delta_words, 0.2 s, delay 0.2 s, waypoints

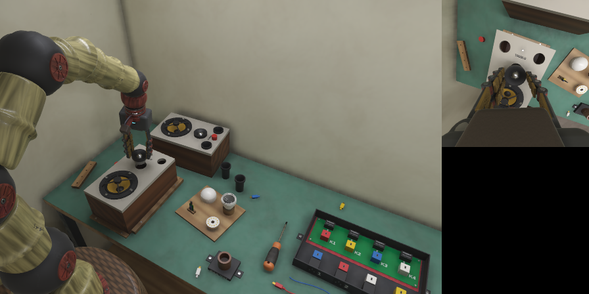R -286 758 862, -10 99 4, 98 11 -16, 52. Base. Camera 954, 0 65 76, 100 0 0

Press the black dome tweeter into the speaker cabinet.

R left 3 down 10 tipnear 1 ccw 1 close 12 B500500500
